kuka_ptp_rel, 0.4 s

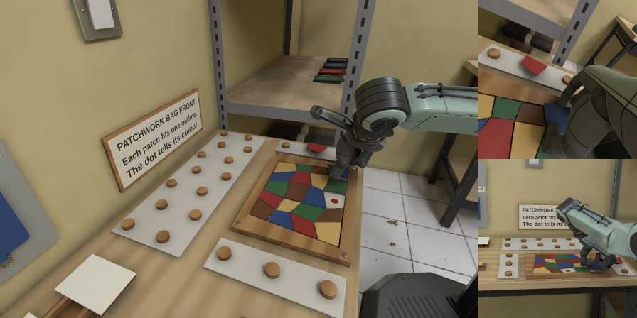R joints -1 1 96 -36 -108 122, 456 -127 4, 19 -9 -98, -58 -81 -4, 20, tips 23 29 129, 24 82 131, 8 54 75, -13 52 67. Torso joints 780. Base. Camera 696 404 384, 2 -85 -53, -100 1 -4

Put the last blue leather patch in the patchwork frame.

PTP_REL {A1 -0.09, A2 0.08, A3 -0.59, A4 -0.09, A5 0.25, A6 0.20}
GRIP(4.5)
